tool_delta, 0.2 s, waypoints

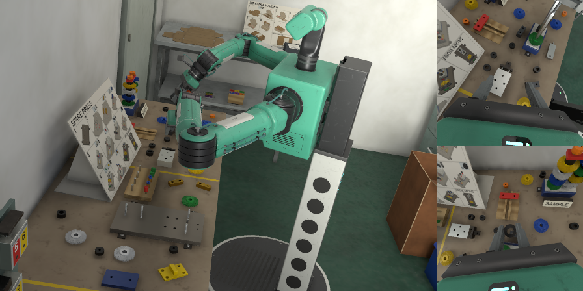R -63 802 1940, -56 82 -13, -21 0 98, 25. L -26 835 1692, -13 82 56, 97 0 22, 73. Base. Camera 1771, 7 46 89, 99 -15 0

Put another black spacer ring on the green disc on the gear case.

R480472464497499505475 L464474467501499500500 B500500500
